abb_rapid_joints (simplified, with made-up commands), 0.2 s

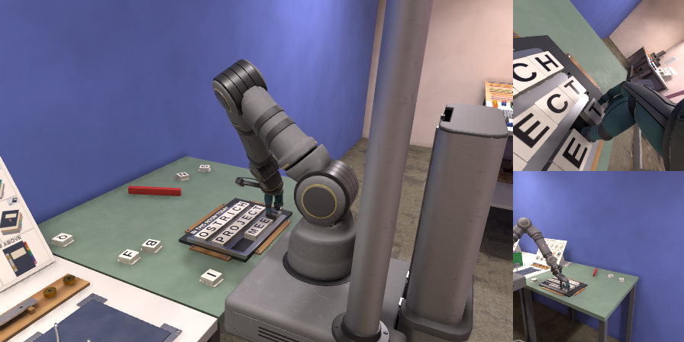R joints -2 44 -48 125 -4 1 63, 306 -327 26, 0 0 -100, 0 -100 0, 31, tips 12 9 104, 12 69 105, 5 37 62. Torso joints 555. Base. Camera -136 708 587, 41 -84 -35, -89 -45 3
MoveAbsJ [-2.5,44.1,-48.3,124.9,-3.8,1.4,63.4], v10, fine, tool0;
g_MoveTo 31.3;
Set_thumb [12.2,8.9,104.2];
Set_index [12.3,69.0,105.3];
Set_middle [5.5,36.6,61.8];
Set_torso [554.6];
Set_base [0.0,0.0,0.0];

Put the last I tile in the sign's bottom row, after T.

MoveAbsJ [-2.6,43.9,-48.5,125.0,-3.8,1.6,63.3], v10, fine, tool0;
g_MoveTo 30.9;
Set_thumb [12.2,9.9,104.2];
Set_index [12.4,68.7,105.4];
Set_middle [5.5,36.5,61.1];
Set_base [0.0,0.2,0.0];
